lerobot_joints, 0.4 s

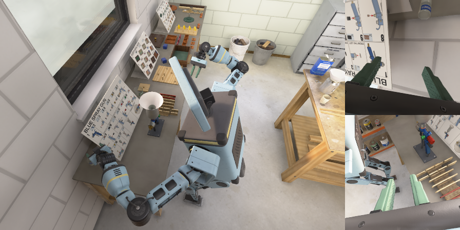R joints 115 111 -66 117 -33 95 -64, 262 -410 1165, 9 73 -67, 99 -11 1, 30. L joints 120 65 -100 101 68 -32 -151, 651 322 1056, 78 -30 -54, 36 93 0, 81. Torso joints 438. Base. Camera 38 642 2079, 21 -57 -79, -94 -35 1
{"right_j1.pos": 114.7, "right_j2.pos": 110.9, "right_j3.pos": -66.3, "right_j4.pos": 116.9, "right_j5.pos": -32.9, "right_j6.pos": 94.7, "right_j7.pos": -64.1, "right_grip.pos": 27, "left_j1.pos": 120.2, "left_j2.pos": 64.8, "left_j3.pos": -99.9, "left_j4.pos": 101.1, "left_j5.pos": 68.2, "left_j6.pos": -32.1, "left_j7.pos": -151.3, "left_grip.pos": 73, "t1.pos": 437.7, "forward.pos": 0.0, "left.pos": 0.0, "turn_left.pos": 0.0}

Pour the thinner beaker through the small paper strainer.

{"right_j1.pos": 114.7, "right_j2.pos": 110.9, "right_j3.pos": -66.2, "right_j4.pos": 116.8, "right_j5.pos": -32.8, "right_j6.pos": 94.7, "right_j7.pos": -64.0, "right_grip.pos": 27, "left_j1.pos": 110.7, "left_j2.pos": 62.1, "left_j3.pos": -103.5, "left_j4.pos": 90.6, "left_j5.pos": 67.3, "left_j6.pos": -18.7, "left_j7.pos": -155.5, "left_grip.pos": 62, "t1.pos": 437.3, "forward.pos": 0.0, "left.pos": -0.2, "turn_left.pos": 0.0}
